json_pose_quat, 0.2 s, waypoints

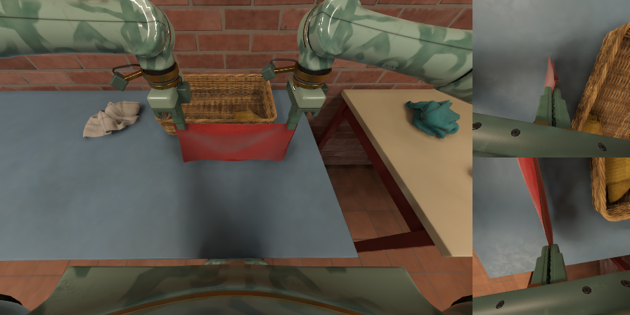R 481 -150 189, -2 0 -100, 100 2 -2, 2. L 479 150 190, -1 0 -100, 100 0 -1, 2. Base. Head 0 56. Camera 164 0 496, 56 0 -83, 0 -100 0
{"right": {"position": [0.481, -0.150, 0.189], "rotation": [0.006, -0.701, -0.714, 0.005], "gripper": 0.002}, "left": {"position": [0.479, 0.150, 0.190], "rotation": [0.005, -0.705, -0.709, 0.004], "gripper": 0.002}, "base": [0.000, 0.000, 0.000], "head": [0.001, 0.978]}

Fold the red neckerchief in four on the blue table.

{"right": {"position": [0.506, -0.149, 0.194], "rotation": [0.004, -0.701, -0.714, 0.004], "gripper": 0.001}, "left": {"position": [0.503, 0.150, 0.195], "rotation": [0.004, -0.705, -0.709, 0.003], "gripper": 0.001}, "base": [0.000, 0.000, 0.001]}
